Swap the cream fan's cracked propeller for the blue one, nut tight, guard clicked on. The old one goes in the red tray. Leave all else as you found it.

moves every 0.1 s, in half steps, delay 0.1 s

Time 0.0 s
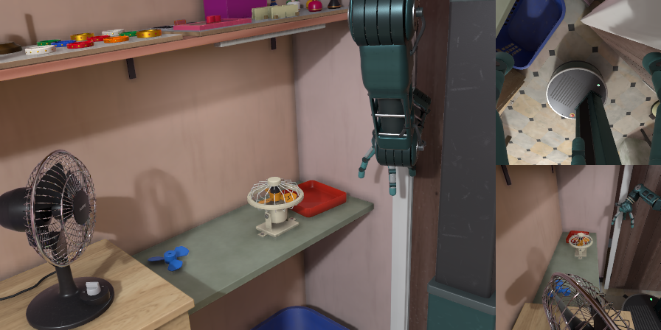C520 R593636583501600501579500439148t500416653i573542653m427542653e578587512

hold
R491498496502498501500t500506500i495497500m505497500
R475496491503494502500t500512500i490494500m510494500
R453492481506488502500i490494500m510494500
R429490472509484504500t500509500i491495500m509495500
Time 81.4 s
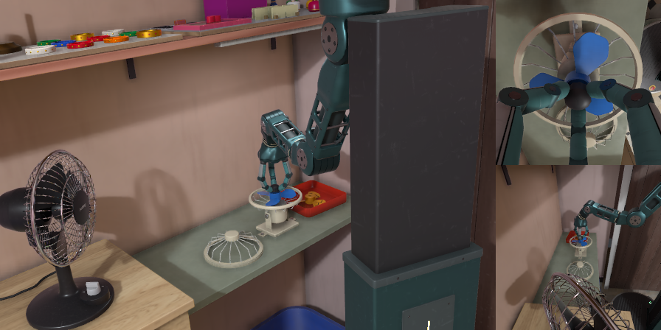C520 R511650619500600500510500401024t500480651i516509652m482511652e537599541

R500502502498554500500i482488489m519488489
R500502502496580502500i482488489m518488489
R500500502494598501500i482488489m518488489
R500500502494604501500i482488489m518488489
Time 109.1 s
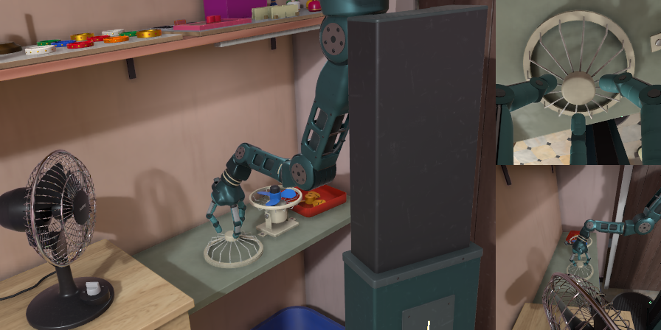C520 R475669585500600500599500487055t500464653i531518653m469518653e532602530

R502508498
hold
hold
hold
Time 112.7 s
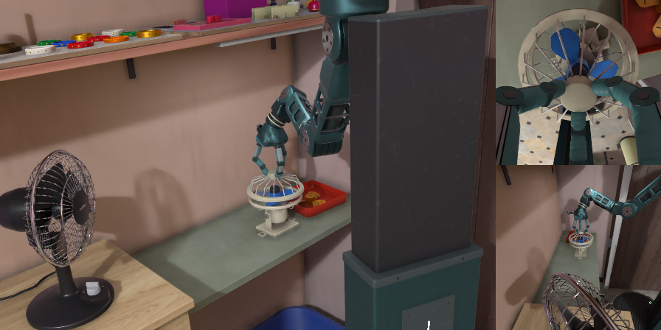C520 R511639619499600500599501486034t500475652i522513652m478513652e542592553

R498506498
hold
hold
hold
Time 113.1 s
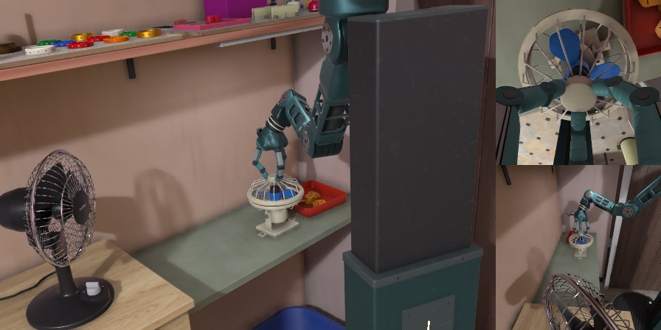C520 R511640619499600500599501486034t500475652i522513652m478513652e542593552

R500500500
R500504500
R498510502
R498514502
R500514502
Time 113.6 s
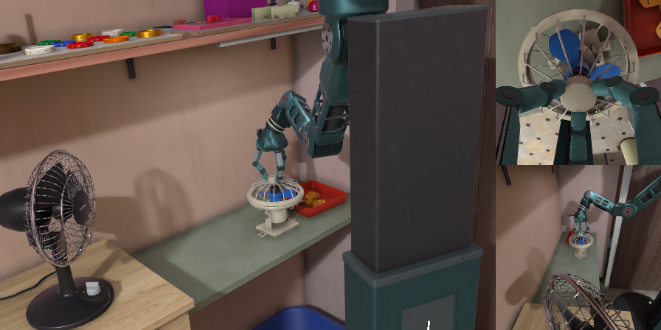C520 R511642619499600500599501486034t500475652i522513652m478513652e542592552

R500516500
R500516500
R500520500
R500528500
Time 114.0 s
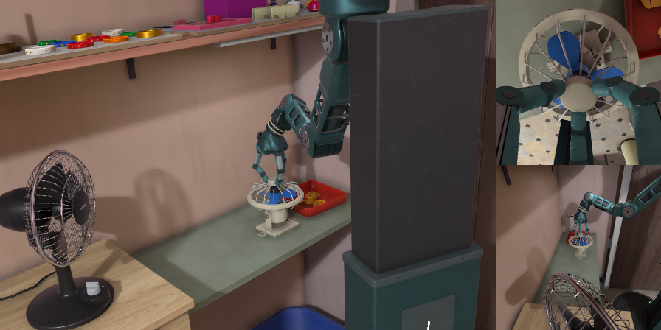C520 R511643619499600501599501486034t500475652i522513652m478513651e542592553

R500530500
hold
R500530500
hold
hold
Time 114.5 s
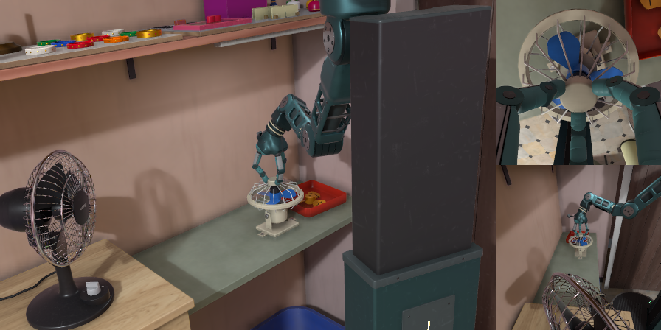C520 R511644619499600501599501486034t500475651i522513652m478513651e542592553

R500534500
R500536500
R500536500
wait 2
R500526500
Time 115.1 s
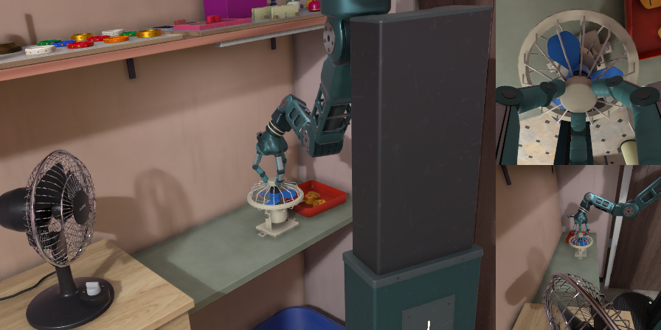C520 R511644619499600501599501486034t500475651i522513651m478513651e542592553

R500516500
R500506500
R500496500
hold
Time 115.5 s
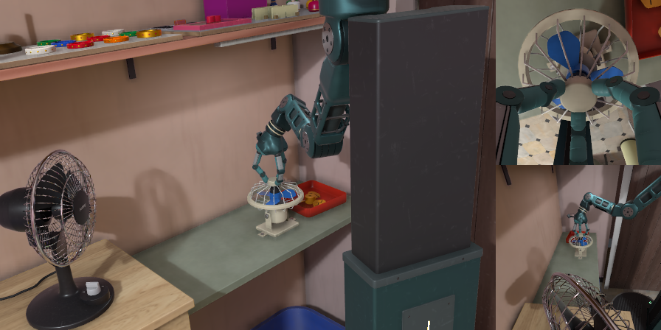C520 R511644619500600500599501486034t500475651i522513652m478513651e542593552

R500496498500500500500
hold
hold
R500498498500500500500
hold
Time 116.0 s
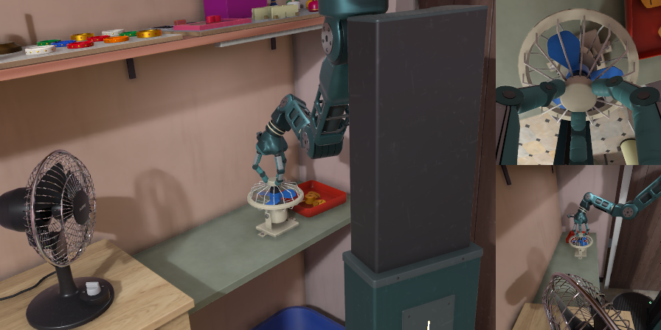C520 R511644619499600501599501486034t500475651i522513652m478513651e542593552

hold
hold
R500498498500500500500
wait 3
Rt500533480i460477468m540477469
Rt500517493i478487489m522487489
R500496500498498500500t500499500i499500500m501500500
R500494500i501500500m499500500
R500496500500498500500t500499500i501501500m499501500
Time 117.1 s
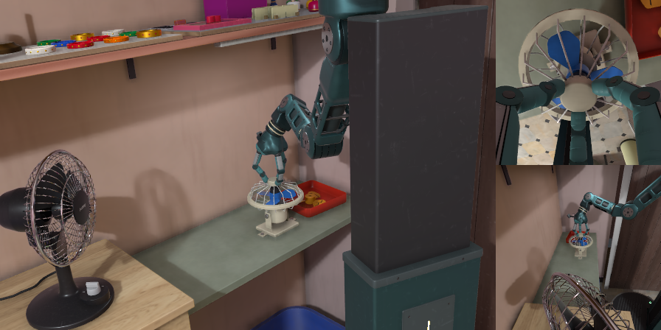C520 R511643619499600500599501487037t500473652i523513652m477514652e542592552

Rt500499499i501500499m499501499
R500496500t500498499i502501499m498501499
R500492500t500490500i509505500m492505500
R500486498500504500500t500485501i513508500m487507501
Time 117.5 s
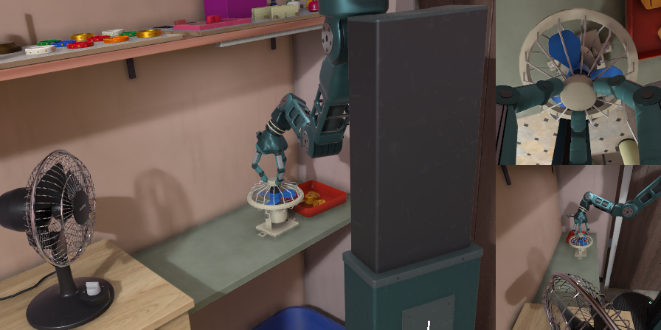C520 R511643619499600500599501488042t500471651i525515652m475515651e542592552

R502474496504504502500t500482501i516509501m484509501
R503460490512504505500t500485500i513508500m487508500
R508452481521504508500t500491500
R511452469527506511500
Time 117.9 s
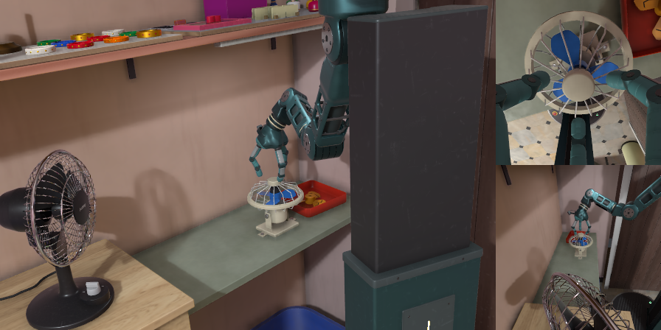C520 R511636618497600507599504485079t500452652i541524653m459524652e544596547

R514454463529508511500m498501500
R514454461529508513500
R514456463529506513500
R514458463529506513500
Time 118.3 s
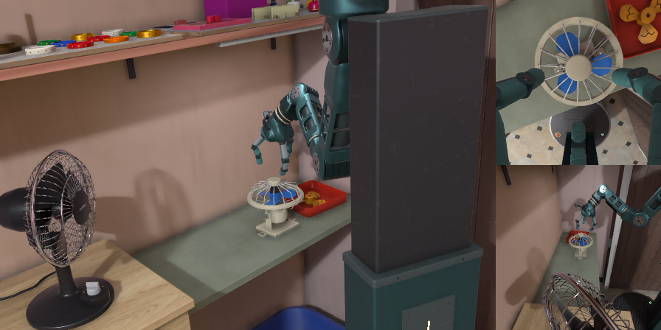C520 R514625611488595529597517482085t500449652i544525652m456525652e548605531

R514458463529506513500
R512458463529506511500
R511464467525506508500
R508474475519506508500
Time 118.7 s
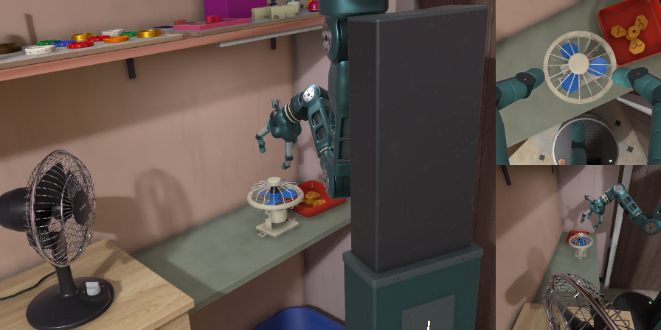C520 R517615603482585550594530483085t500449652i544525652m456525652e551609515

R503488488
R500498498502500502500
hold
R500500502500500500500
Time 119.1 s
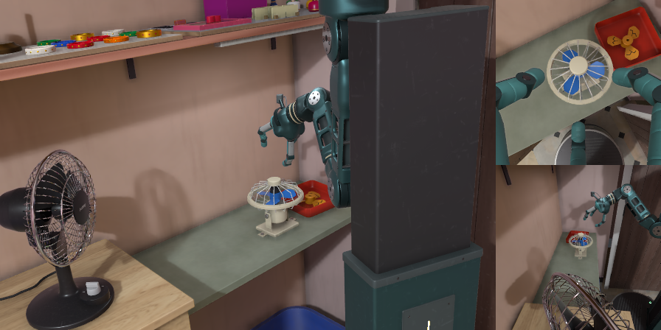C520 R517613601480581556593534483085t500449652i544525652m456525652e552609512

R500500500
hold
hold
hold
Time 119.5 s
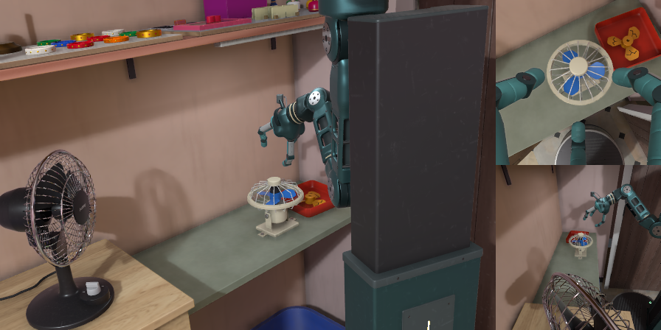C520 R517613601481581556593534483085t500449652i544525652m456525652e551609512

hold
hold
hold
hold
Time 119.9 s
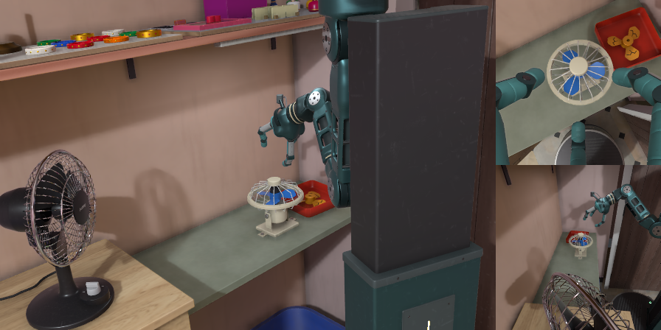C520 R517613601481581556593534483085t500449652i544525652m456525652e551609512

hold
hold
hold
hold
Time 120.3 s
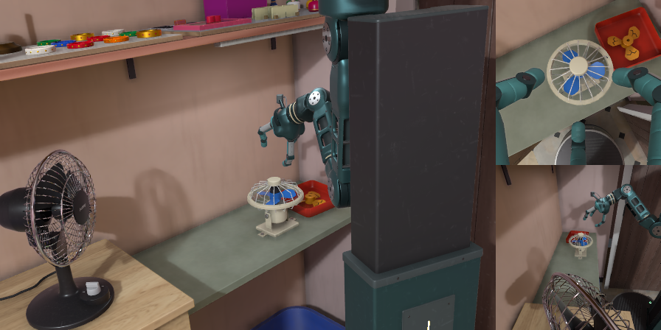C520 R517613601481581556593534483085t500449652i544525652m456525652e551609512

done
